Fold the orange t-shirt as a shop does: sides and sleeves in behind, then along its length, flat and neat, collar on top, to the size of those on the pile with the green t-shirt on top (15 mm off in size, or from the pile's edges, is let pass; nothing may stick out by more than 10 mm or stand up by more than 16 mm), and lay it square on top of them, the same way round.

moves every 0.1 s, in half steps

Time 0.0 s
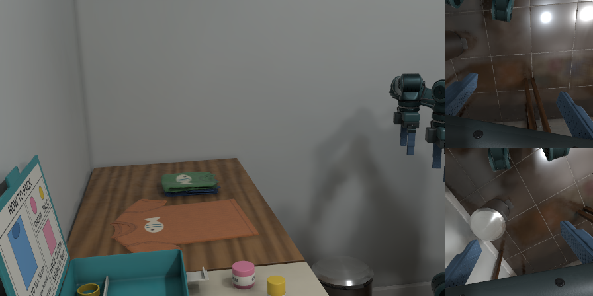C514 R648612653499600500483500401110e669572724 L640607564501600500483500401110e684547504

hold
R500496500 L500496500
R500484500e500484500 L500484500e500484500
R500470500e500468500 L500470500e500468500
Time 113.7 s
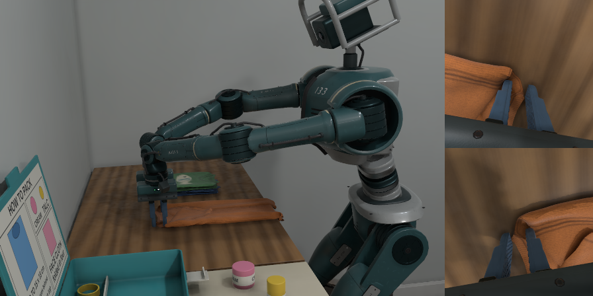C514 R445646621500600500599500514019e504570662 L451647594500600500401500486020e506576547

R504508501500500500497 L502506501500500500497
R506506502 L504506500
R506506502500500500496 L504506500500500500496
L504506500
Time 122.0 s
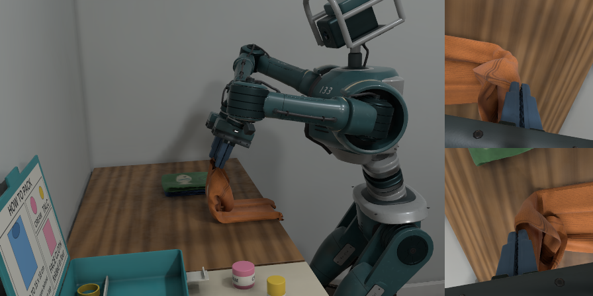C514 R489606627459591494590542513002e526537702 L495606600459591494410458488002e513548529

R480500497 L480500497 B490499500
R477500498e496496492 L479500499 B489499500
R477500498 L477498498499498502500 B488499500
R475498497 L476498495 B487499499
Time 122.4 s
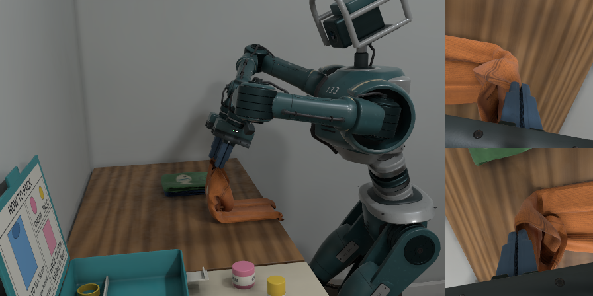C514 R489605627459591494590542513002e530537701 L495606600459591494410458488002e518548529

R473500498 L474500497 B486499499
R471500498 L471500498 B486499500
R472500496 L472500496 B486499500
R472500496 L472500496 B485499500
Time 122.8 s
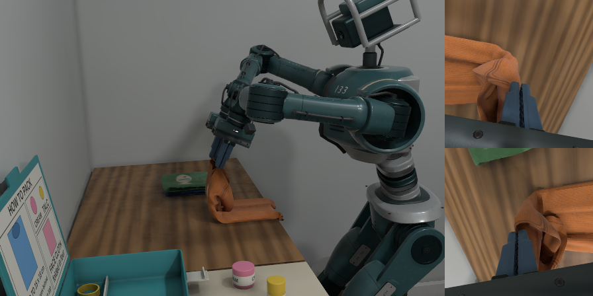C514 R489605627459591494590542513002e534538700 L495606600458591494410458488002e524549529

R472500496 L469500497 B484499499
R469498497 L469498497 B484498499
R467498496 L469500497e501498498 B484498499
R465500496 L467500496e501498498 B483498500
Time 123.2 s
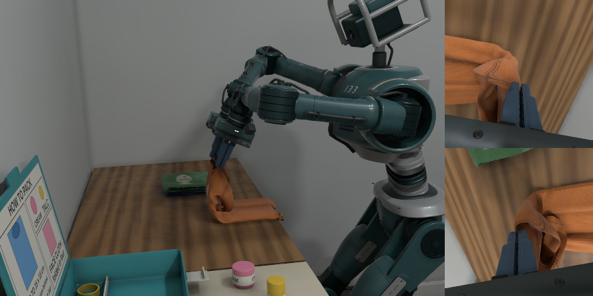C514 R489605627459591494590541512002e540539699 L495607601458591494410458488002e530549530

R467500496 L467498496 B483499500
R467500496 L467500496 B482499500
R467500496 L467500496 B483499499
R467500496e491502484 L468500494 B483498499
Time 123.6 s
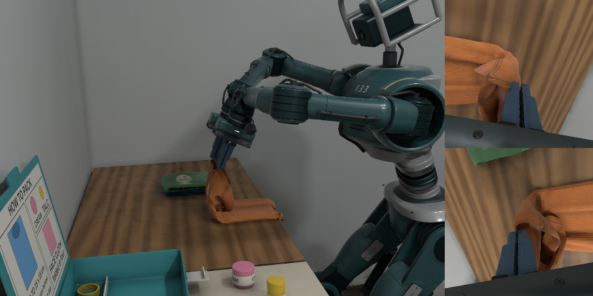C514 R490605627459591494590541512002e545541696 L495606600458591494410458488002e537550531

R465500496e492500482 L467498496 B483498500
R467500496e491502484 L467500496 B483499500
R469500497 L470498495 B484499499
R468500494 L470500495 B484499499
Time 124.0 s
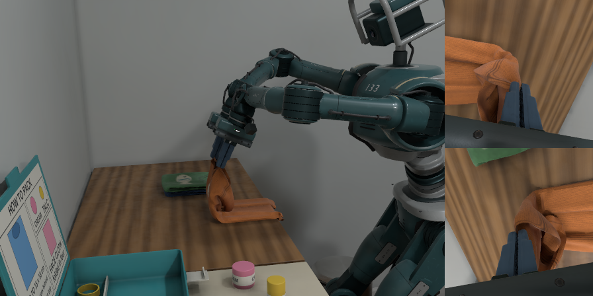C514 R490605627459591494590541512002e551541694 L495606600458591494410458488002e544551533

R469500497 L469500497 B484498500
R471500498 L471500498 B485498500
R472500496500498500500 L474500497 B486499500
R472500496 L474500497 B486499499
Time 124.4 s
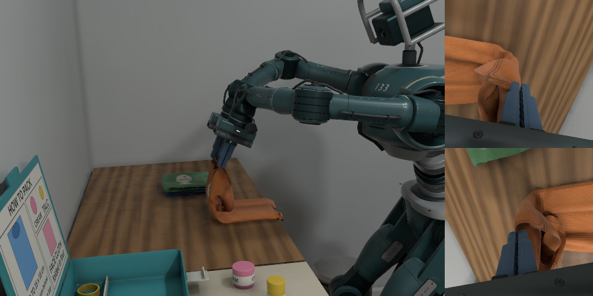C514 R490606627459591494590541513002e555543691 L496606600458591494410458488002e550552536

R474500497 L474500495 B487499499
R477500498 L477498498 B488499500
R477500498 L477498498502498501500 B488499500
R479500499 L478500496 B489499500
